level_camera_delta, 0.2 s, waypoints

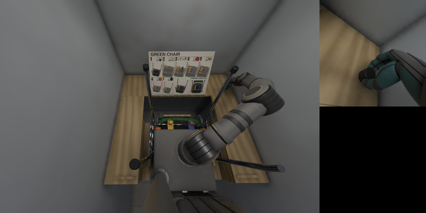R 520 657 525, 0 100 -1, 34 1 94, 24, tips 13 20 104, 20 57 105, 5 57 105. Base. Head 0 62. Camera 835, 0 88 47, 100 0 0

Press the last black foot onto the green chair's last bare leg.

R501459458498511505485t501512497i499495499m500494498
